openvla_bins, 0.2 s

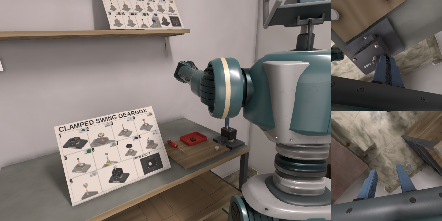R 637 23 964, 6 95 30, -100 4 5, 40. L 344 79 1116, 7 95 31, 24 -31 92, 7. Base. Camera 530, -6 -95 -30

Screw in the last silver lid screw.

128 128 128 128 128 128 92 128 128 128 133 210 156 8 128 128 128
